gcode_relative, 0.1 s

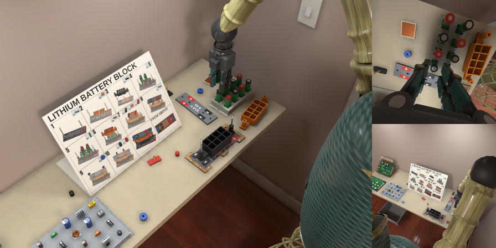R 590 -364 963, 0 0 -100, -94 33 0, 28. Camera 238 683 1964, 28 -60 -75, -91 -42 0

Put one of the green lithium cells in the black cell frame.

G91 G1 X-0.2 Y0.4 Z-7.5
